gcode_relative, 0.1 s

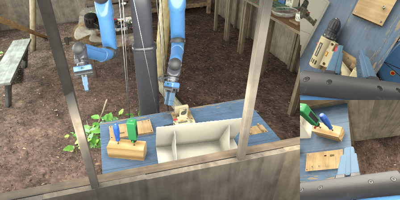R 483 -303 1115, 68 15 -72, 21 -98 0, 0. L 425 129 946, 48 -22 -85, -82 -44 -36, 32. Base. Camera 1719 54 1854, -83 -2 -56, 2 100 -7

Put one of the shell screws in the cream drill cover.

T2 G91 G1 X-1.9 Y-8.4 Z0.5 A3.2 B0.7 C-6.4 S28.9
